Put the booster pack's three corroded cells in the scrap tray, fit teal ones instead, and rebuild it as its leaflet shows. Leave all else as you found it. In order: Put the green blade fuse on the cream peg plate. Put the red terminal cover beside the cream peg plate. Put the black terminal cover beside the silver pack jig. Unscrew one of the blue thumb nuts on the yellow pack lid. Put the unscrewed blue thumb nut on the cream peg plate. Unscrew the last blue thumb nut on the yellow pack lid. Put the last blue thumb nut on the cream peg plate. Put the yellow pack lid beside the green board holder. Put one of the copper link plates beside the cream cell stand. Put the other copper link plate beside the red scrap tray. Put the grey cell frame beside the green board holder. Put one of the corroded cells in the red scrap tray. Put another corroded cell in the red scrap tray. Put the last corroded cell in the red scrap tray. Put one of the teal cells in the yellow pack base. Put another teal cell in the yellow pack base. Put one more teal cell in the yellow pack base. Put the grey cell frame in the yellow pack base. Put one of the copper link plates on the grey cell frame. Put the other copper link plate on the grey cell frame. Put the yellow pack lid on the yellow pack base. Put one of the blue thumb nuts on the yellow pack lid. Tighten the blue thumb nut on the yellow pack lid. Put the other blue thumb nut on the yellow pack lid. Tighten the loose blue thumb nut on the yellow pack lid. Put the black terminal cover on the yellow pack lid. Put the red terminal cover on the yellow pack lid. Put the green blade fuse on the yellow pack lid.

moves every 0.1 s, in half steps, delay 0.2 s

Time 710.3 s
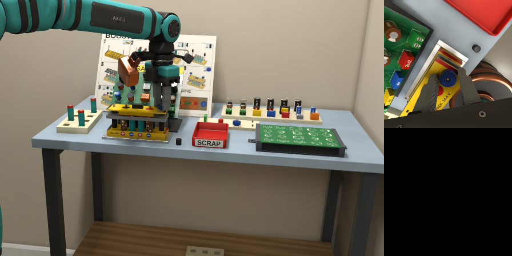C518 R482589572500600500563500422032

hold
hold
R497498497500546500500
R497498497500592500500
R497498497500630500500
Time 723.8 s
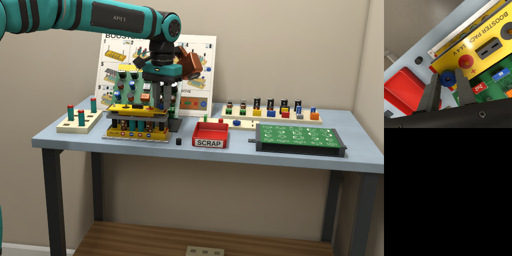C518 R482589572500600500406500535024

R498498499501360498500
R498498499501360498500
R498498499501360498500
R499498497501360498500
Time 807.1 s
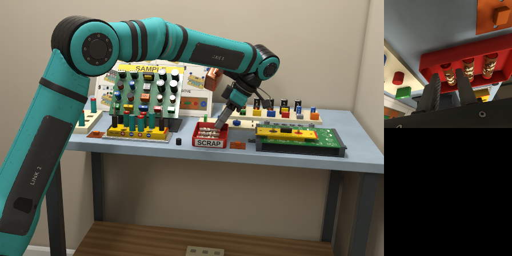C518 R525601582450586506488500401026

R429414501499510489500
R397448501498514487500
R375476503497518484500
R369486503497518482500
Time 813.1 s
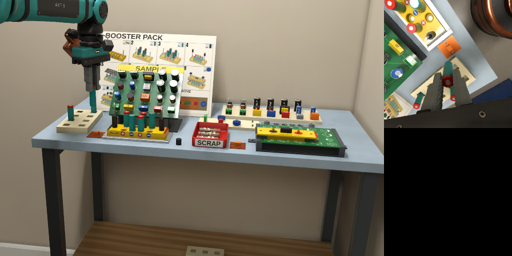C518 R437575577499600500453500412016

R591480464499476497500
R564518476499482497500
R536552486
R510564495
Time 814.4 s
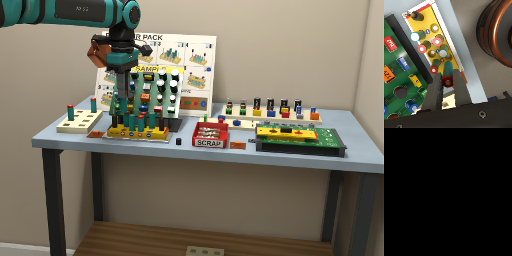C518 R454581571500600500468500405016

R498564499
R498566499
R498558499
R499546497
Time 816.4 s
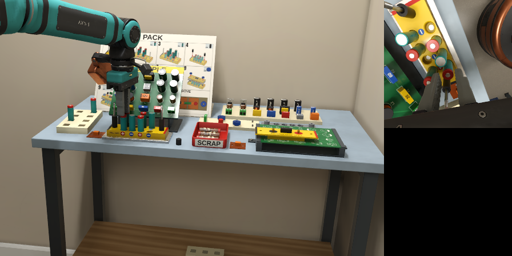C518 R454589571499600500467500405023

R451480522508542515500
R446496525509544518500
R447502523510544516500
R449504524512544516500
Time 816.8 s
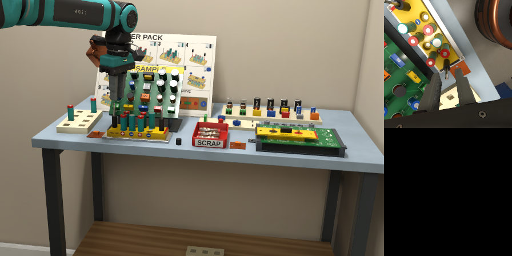C518 R447583575493600505448500415023

R449504524512546514500
R449502524515546513503
R448502526515544511500
R450504526515544511500
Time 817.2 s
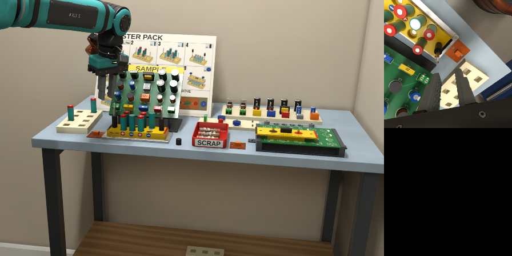C518 R437584580486598516425500434026

R452504527515544511500
R452502527516544509500
R452502525518544508500
R452502525518544508500
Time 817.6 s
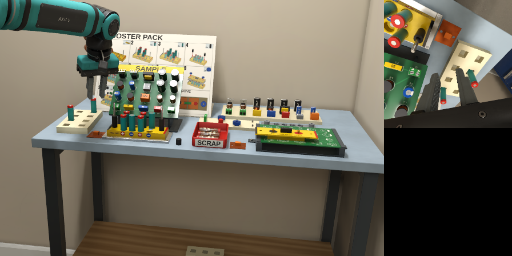C518 R430585584486595526412500453026

R452502525519546506500
R454500525520546504500
R456502526518544503500
R456500526520544502500
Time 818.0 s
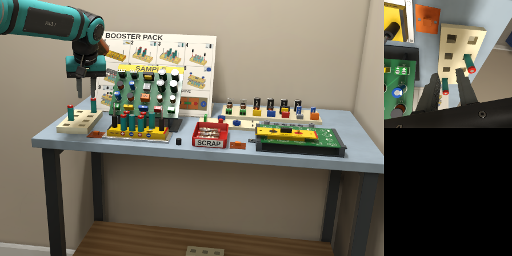C518 R422586588491592539402500479026

R456502526518544502500
R457502524519544500500
R459502523517542499500
R464504520518540497500
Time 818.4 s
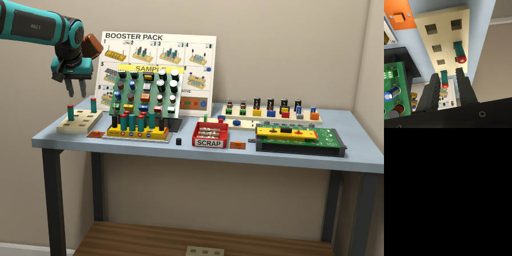C518 R414587593502587550400500505026

R472514514513530498500
R483526507509518499500
R493524502
hold
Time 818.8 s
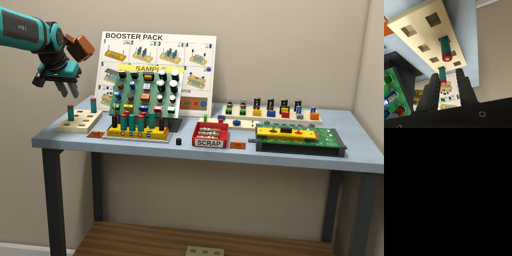C518 R409589596514582555403500524026

R499502497
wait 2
R501506498500502500500
R501516496
R501526496
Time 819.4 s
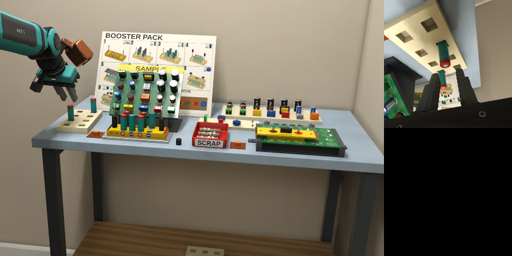C518 R409591596514582556403500525026

R499530497
R499530497
R499526497
R501516498
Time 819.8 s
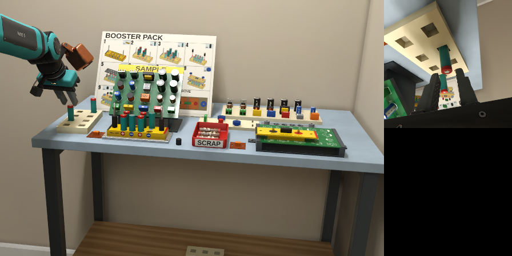C518 R409595596515582555403500526026

hold
hold
hold
R499498497500500500497
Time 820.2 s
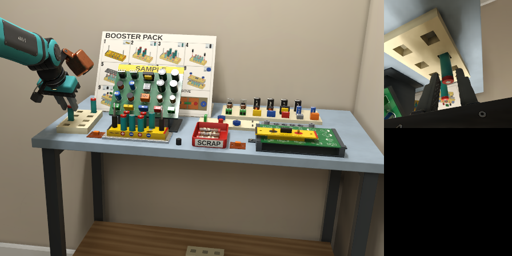C518 R409599596515582556403500526026

R499498497500500500496
hold
R501496498500500500497
hold
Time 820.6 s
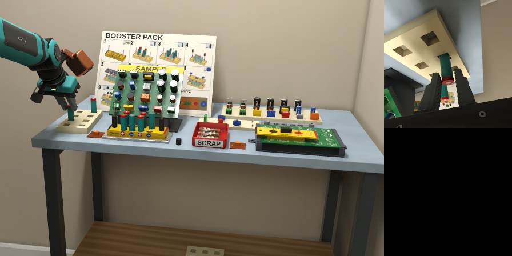C518 R409599596515582555403500526022

R501496498500500500497
hold
hold
hold
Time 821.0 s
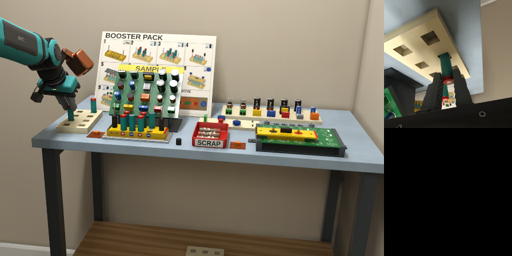C518 R409598596515582555403500526017

hold
R501484498
R501466498
R501436498498504499500
R501420496496512501500
R504436493492524504500
R505466491488534505500
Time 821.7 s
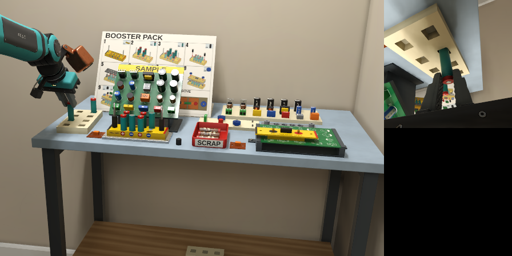C518 R409592596515582555404500527017

R505494491486542506500
R505504491486544506500
R506508489487544508500
R506508489486544510500
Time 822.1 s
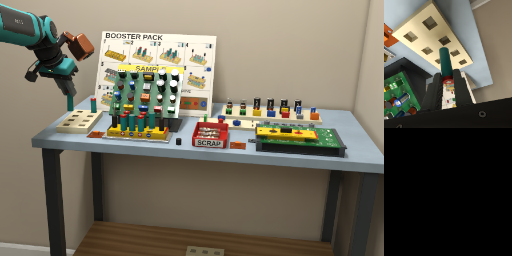C518 R410586595523586545411500546017

R504506489486544510500
R504506489486544510500
R503506490488542511500
R504504489489542513500
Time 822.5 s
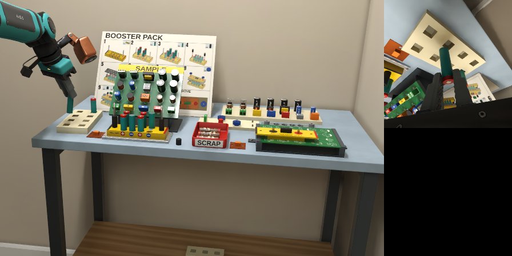C518 R410588593528591529428500570017

R503506490489542513500
R501506490489544513500
R501506490491544514500
R499506489493544515500
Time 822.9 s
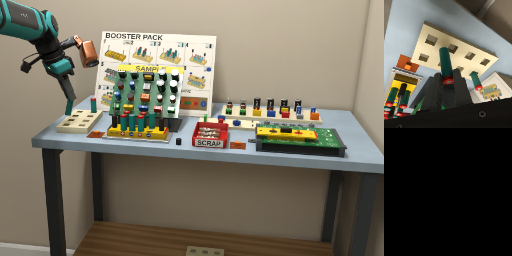C518 R411589592527595518445500584017

R500506492493544517500
R499504491495542517500
R500506494495542517500
R499506491497542516500
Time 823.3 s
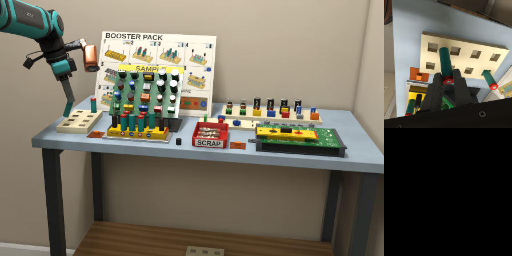C518 R411591590520598506473500596017

R498504493497542516500
R500504494498538514500
R499508496499530510500
R499514496500518508500
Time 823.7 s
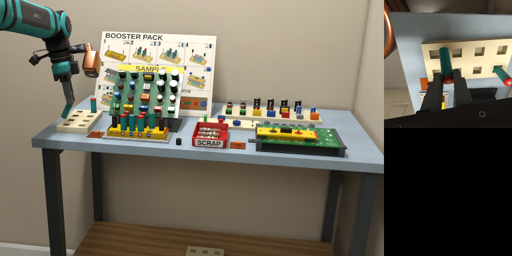C518 R411592589512599500497500600017

R499512497501510504500
hold
hold
hold
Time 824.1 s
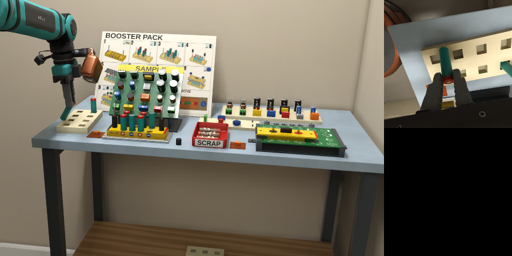C518 R411594589508600499506500600017

R501502498
R503506499
R509510497
R518510497
R522512496
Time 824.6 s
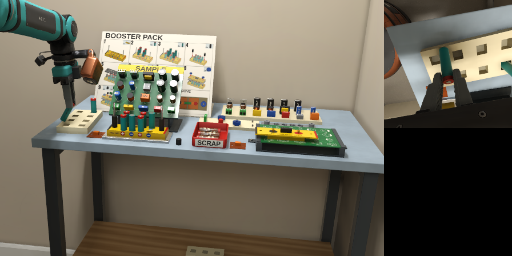C518 R411595589508600500506500600017

R524516497
R522518496
R518520497
R516520497
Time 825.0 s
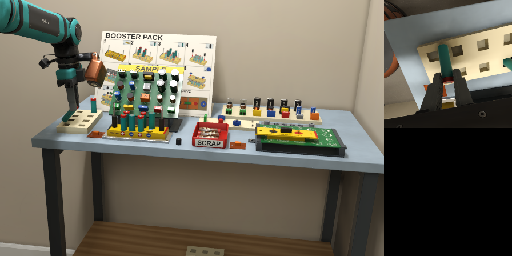C518 R415598589508600500506500600018

R513522498
R511522497501500498500
R507524498
R505526497
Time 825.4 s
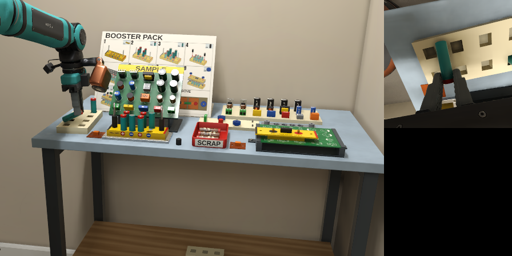C518 R418601589508600500506500600018

R503524499
R501516498
R499508497500500500508
hold
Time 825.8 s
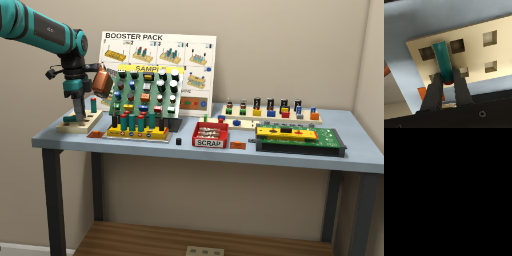C518 R419606589509600500506500600018

hold
hold
R501496498
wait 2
R498482499
R498466499501500498500
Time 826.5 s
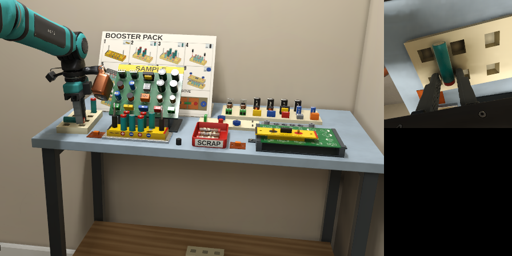C518 R419607589509600499506500600026

R496450499500500487500
R494446498500500475500
R490462499497500461500
R490480499497500455500
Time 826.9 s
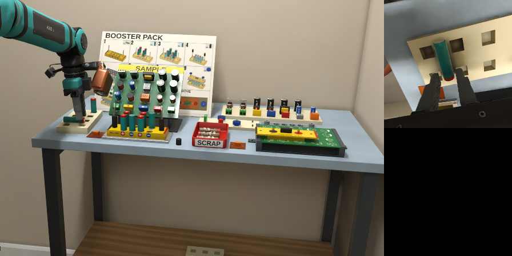C518 R418601589512599500506500600026

R489494501496500453500
R489496501496500453500
R488496498496500453500
R485494500498500453505
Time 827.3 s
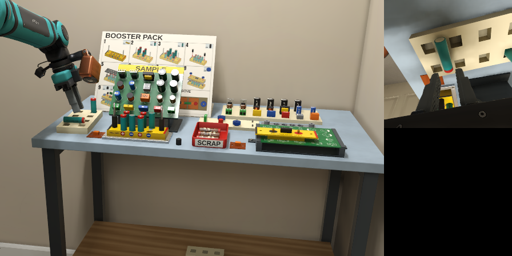C518 R417598589537593498506500600026

R486492498499500451500
R485492500499500451500
R486494498497500451500
R485492500496500453500
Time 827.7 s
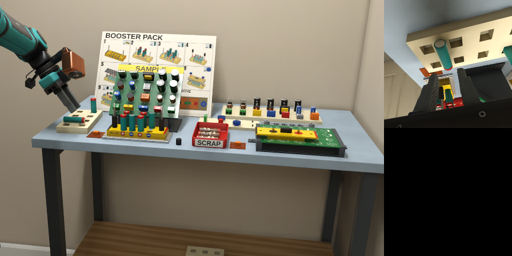C518 R414597589565576496506500600031

R485492500496500453500
R485490500496500453500
R484492499498500453500
R485494500499502458500
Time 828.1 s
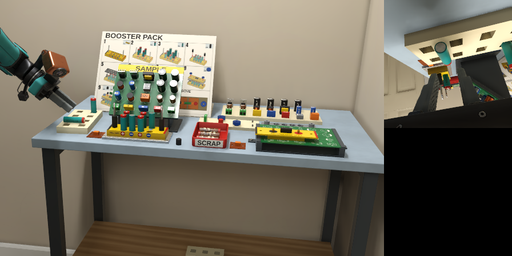C518 R412596589582558495506500600031

R488502498498502468500
R494510498498502479500
R499510497
R501506496
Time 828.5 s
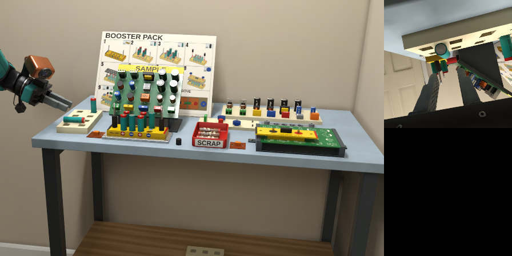C518 R409596590593537494506500600031

hold
hold
hold
R500506500
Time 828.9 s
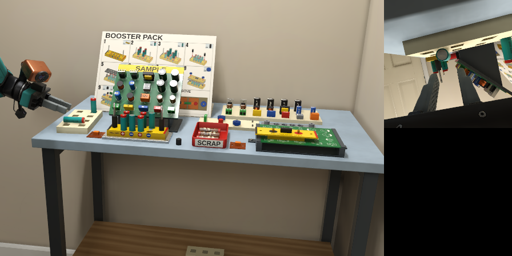C518 R409597589594534494507500600031

R500516500
R500526500
R501532498
R501530498
R501526498
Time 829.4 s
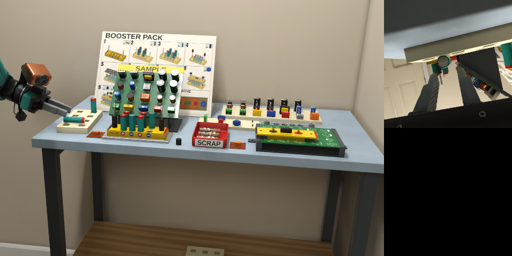C518 R409601590594534494507500600031

R501516498
hold
hold
hold
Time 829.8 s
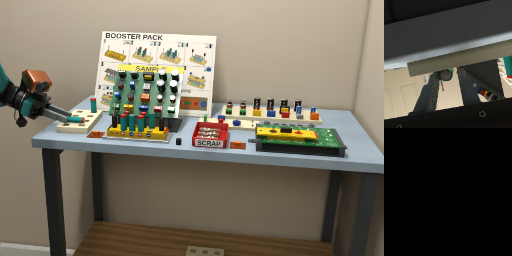C518 R409605590594534494507500600031

R501496498500500500469
hold
hold
hold
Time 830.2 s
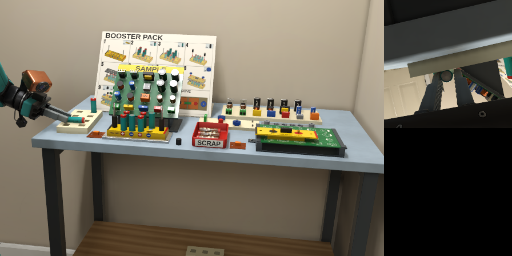C518 R409605590594534494507500600016

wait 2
R504484495499500502500
R510470488500498506500
R524462470501498517500
R538466451503496530500
R551472437504494541500
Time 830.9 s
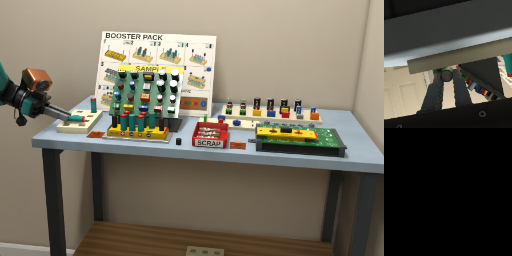C518 R410601588593537494506500600016

R556474429503494545500
R559474426502494547500
R557474426501494549500
R556472428501494549500
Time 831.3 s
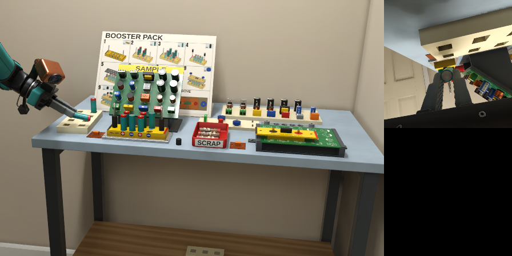C518 R418597578583556497503500600016

R556472429501494549500
R558470436500494546500
R560470443500494546500
R562470457500494546500
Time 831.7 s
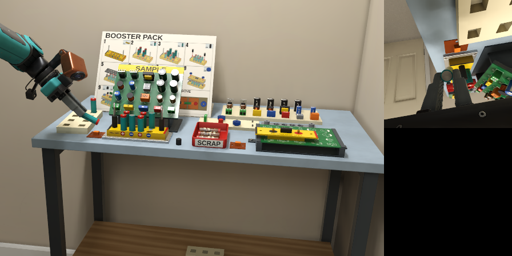C518 R428593566563578500499500600016

R566470470500494546500
R570470484498494546500
R575466496498494546500
R577466508498494547500
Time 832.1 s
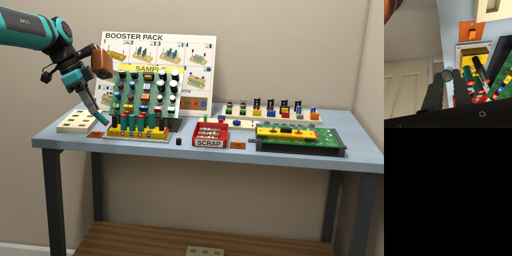C518 R439589560538592502496500600016

R578466518498494547500
R581466523496494547500
R580466525496494547500
R583464524494494546500
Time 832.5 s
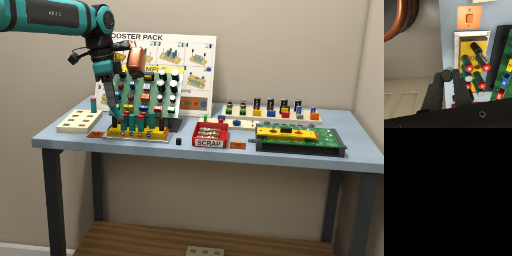C518 R452583561510599501492500600016

R581466523494494546500
R579472523494494544500
R571486522496494541500
R548508515497496529500
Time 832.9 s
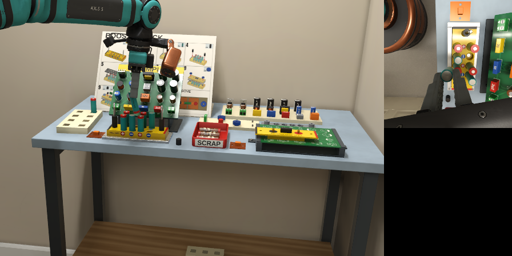C518 R466577566482598498488500599016

R525524508497498516500
R504524499
R499512497
hold
